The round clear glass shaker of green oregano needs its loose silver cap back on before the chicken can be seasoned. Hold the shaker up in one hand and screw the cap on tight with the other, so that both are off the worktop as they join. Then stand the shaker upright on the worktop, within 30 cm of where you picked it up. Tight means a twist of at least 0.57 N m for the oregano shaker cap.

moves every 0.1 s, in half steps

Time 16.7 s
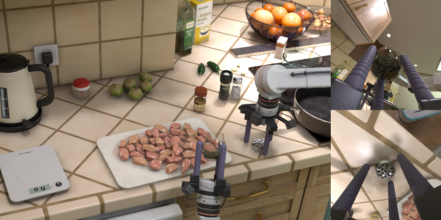C534 R591774606500600500518500402076e689700597 L546728549506415553547456424066e515746428

R500506498
hold
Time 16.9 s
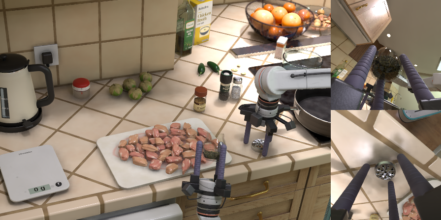C534 R591775606500600500518500402076e689700597 L546728549505415553547456424066e515746428

hold
R502496498500500500460
R501496496500500500460
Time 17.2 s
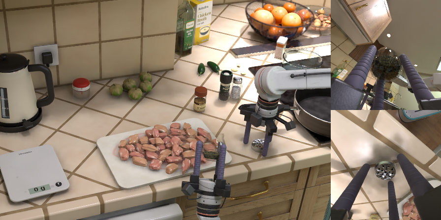C534 R591775606500600500518500402076e689700597 L546728549505415553548456424066e515746428

R501496496500500500460
hold
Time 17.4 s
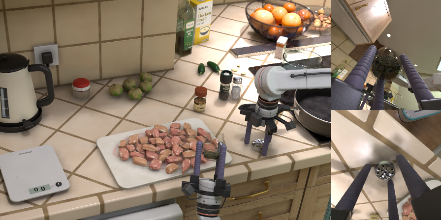C534 R591775606500600500518500402060e689700597 L546728549505415553548456424066e515746428

R502498498500500500460
R502498498500500500460
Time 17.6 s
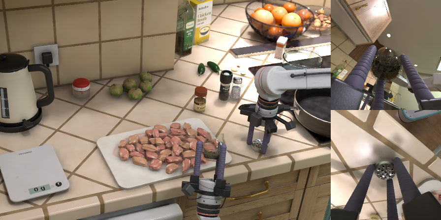C534 R591774606500600500518500402054e689700597 L546728549505415553547456424066e515746428

R502498498500500500490
R502498498500500500490
R502498498500500500490
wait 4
R500476498
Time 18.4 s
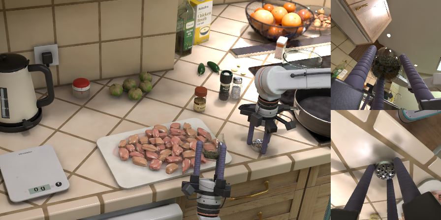C534 R591774606500600500518500402054e689700597 L546728549505415553547456424066e515746428

R500450498
R499422496
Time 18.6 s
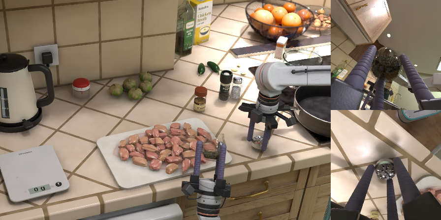C534 R591769606500600500518500402054e689700597 L546728549506415553547456424066e515746428

R496406493498498500500
R475408478492490502500
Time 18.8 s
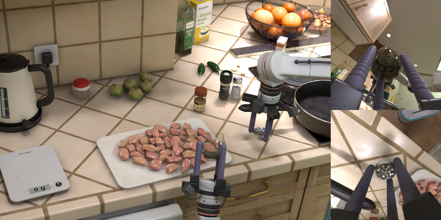C534 R591759605499600499519500402054e689700597 L546728549506415553547456424066e515746428

R454422462486482501500
R439440451482476502500
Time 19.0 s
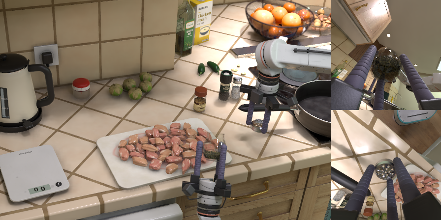C534 R587752603499600496523496403054e684698600 L546728549506415553548456424066e515746428

R434450446480472504500
R435452440479470506500
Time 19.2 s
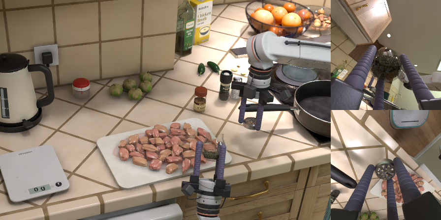C534 R578745596499599487536488407054e676696604 L545728549505415553547456424066e515746428

R438450437479472508500
R442448436480472510500
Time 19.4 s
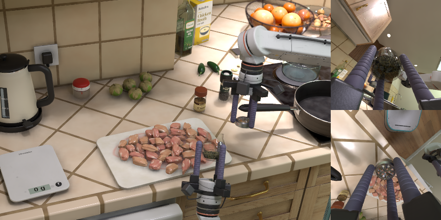C534 R571740589498598479546482413054e669694606 L546728549505415553547456424066e515746428

R444448434480472512500
R445448431480474512500e440488514
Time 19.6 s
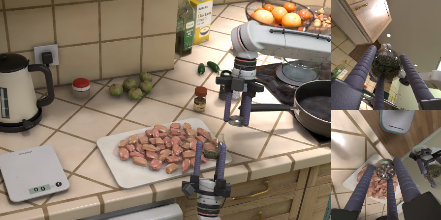C534 R565734582497596471556478420054e663692608 L546728549505415553547456424066e515746428

R447446429480474512500
R449444429478474513500
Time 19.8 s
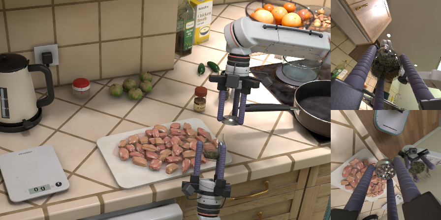C534 R558729575496593463565474428054e656690609 L546728549505415553547456424066e515746428

R451442428480474514500
R458448433482478514500
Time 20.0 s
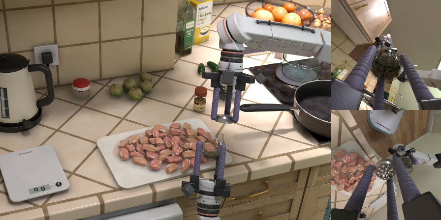C534 R553722567496590456573473438054e650688610 L546728549505415553547456424066e515746428

R467456439484482513500
R477468458488488511500
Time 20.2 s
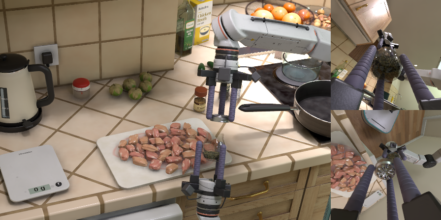C534 R549718560495587450579473445054e645687610 L546728549505415553547456424066e515746428

R486478472493492505500
R495488485496496503500
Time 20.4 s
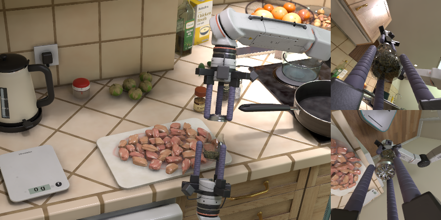C534 R547715558495585448581473448054e643686610 L546728549505415553547456424066e515746428

R498494492
hold
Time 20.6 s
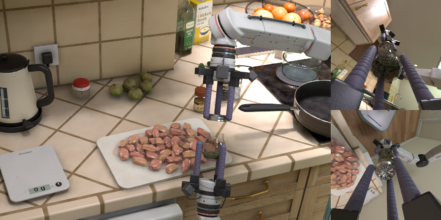C534 R546715557494585447582473449054e643686610 L546728549505415553547456424066e515746428

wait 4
R502500498
hold
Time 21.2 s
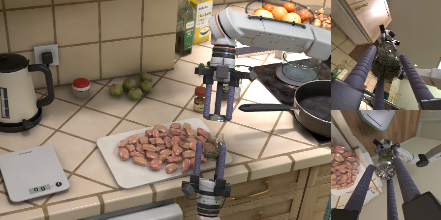C534 R546715557494585447582473449054e643686610 L546728549505415553547456424066e515746428

hold
hold
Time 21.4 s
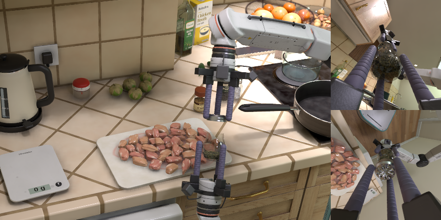C534 R546715557494585447582473449054e643686610 L546728549505415553547456424066e515746428

R502510487
R500522480
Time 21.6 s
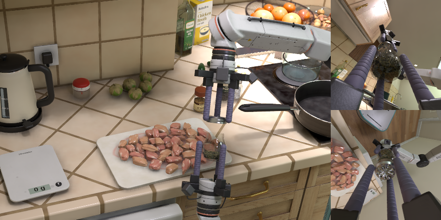C534 R546717556495585447582473449054e643686610 L546728549506415553547456424066e515746428

R500526480
R500524482e492518502
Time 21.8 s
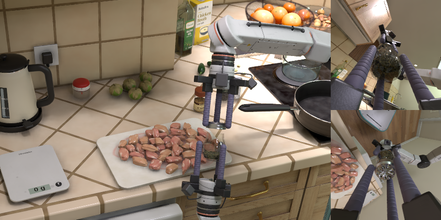C534 R546720554495585447582473449054e643687610 L546728549505415553547456424066e515746428

R501520484e494514501
R501516485
